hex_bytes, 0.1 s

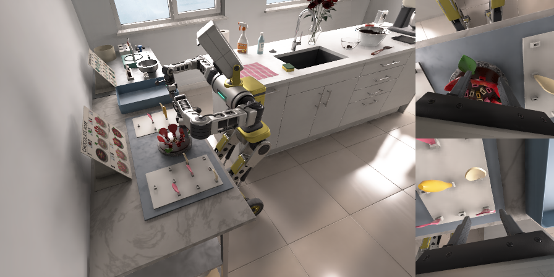R -289 783 1373, 0 100 0, -38 0 93, 64. L -157 789 992, 5 100 0, -6 1 -100, 58. Base. Camera 895, -3 65 76, 100 5 0

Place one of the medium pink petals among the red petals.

7FB7FC8878008008006BD80580381D800800800821800800800
